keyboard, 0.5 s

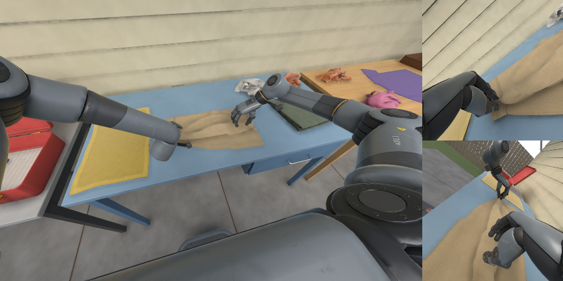R 154 496 502, -4 100 0, -100 -4 -7, 34, tips 17 21 124, 26 72 125, 6 72 125, -15 72 121. L -191 534 445, -9 93 37, 24 38 -90, 0, tips 17 -41 124, 24 -58 126, 6 -58 126, -13 -49 121. Base. Head -14 52. Camera 1391, 0 78 62, 100 0 0

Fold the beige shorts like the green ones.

R> a3 f8 q9 l2 L> x1
